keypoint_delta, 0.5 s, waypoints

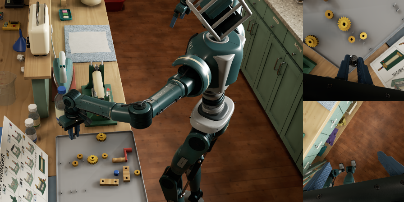R 238 1093 1953, -23 96 12, 50 1 87, 110. L -221 1282 1229, 0 100 0, -75 0 -66, 18. Base. Camera 2286, 6 65 76, 100 -9 0

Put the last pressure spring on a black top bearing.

R500500500 L534437589502501527501500472 B500500500
